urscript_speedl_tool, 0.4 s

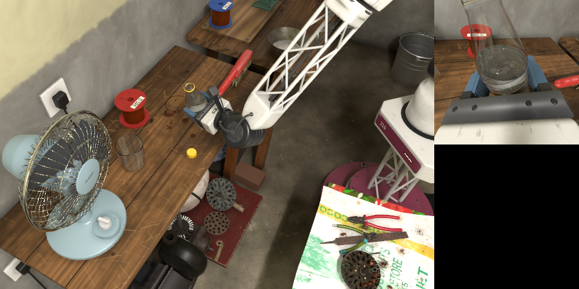R -55 802 805, -73 14 67, 62 -29 73, 61. Camera 928, 1 78 63, 100 -1 0

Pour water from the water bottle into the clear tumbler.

speedl(in_tool([0.038, -0.099, 0.056, -0.09, 0.00, -0.73]), a=5)
rq_move(104)
